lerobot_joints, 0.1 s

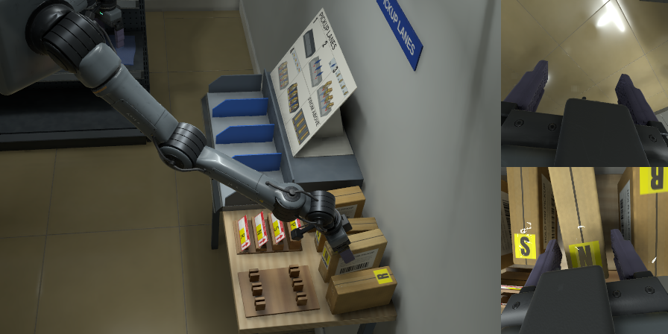R joints 23 33 68 43 -17 -60 -27, 383 -819 122, 39 -22 -89, -49 -87 0, 69. L joints 22 0 18 79 -35 -102 18, 537 315 154, 0 0 -100, 0 -100 0, 94. Torso joints 637. Base. Camera -573 -1225 1397, 56 43 -71, 66 -75 7
{"right_j1.pos": 22.6, "right_j2.pos": 32.7, "right_j3.pos": 68.0, "right_j4.pos": 43.0, "right_j5.pos": -16.9, "right_j6.pos": -60.0, "right_j7.pos": -27.2, "right_grip.pos": 73, "left_j1.pos": 21.6, "left_j2.pos": -0.2, "left_j3.pos": 18.0, "left_j4.pos": 79.2, "left_j5.pos": -34.8, "left_j6.pos": -101.8, "left_j7.pos": 17.6, "left_grip.pos": 100, "t1.pos": 637.1, "forward.pos": 0.0, "left.pos": 0.0, "turn_left.pos": 0.0}

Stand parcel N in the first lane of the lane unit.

{"right_j1.pos": 24.1, "right_j2.pos": 35.6, "right_j3.pos": 66.3, "right_j4.pos": 35.1, "right_j5.pos": -15.2, "right_j6.pos": -55.0, "right_j7.pos": -28.5, "right_grip.pos": 73, "left_j1.pos": 21.5, "left_j2.pos": -0.2, "left_j3.pos": 17.9, "left_j4.pos": 79.2, "left_j5.pos": -34.8, "left_j6.pos": -101.8, "left_j7.pos": 17.6, "left_grip.pos": 100, "t1.pos": 637.1, "forward.pos": 0.0, "left.pos": -0.1, "turn_left.pos": 0.0}
